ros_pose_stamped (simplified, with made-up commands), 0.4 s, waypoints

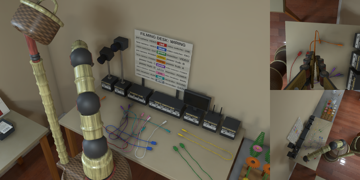R 497 466 1144, 0 0 -100, 99 10 0, 2. Base. Camera -595 -626 2271, 66 41 -63, 52 -85 -1
pose: {position: {x: 0.4968, y: 0.4664, z: 1.1444}, orientation: {x: 0.670, y: 0.742, z: 0.000, w: 0.002}}
gripper: {position: 0.0022}
base: {forward: 0.0000, left: 0.0000, turn_left: 0.000}

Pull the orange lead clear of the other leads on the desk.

pose: {position: {x: 0.4059, y: 0.5027, z: 1.0137}, orientation: {x: 0.656, y: 0.755, z: 0.000, w: 0.000}}
gripper: {position: 0.0000}
base: {forward: -0.0002, left: -0.0001, turn_left: 0.000}
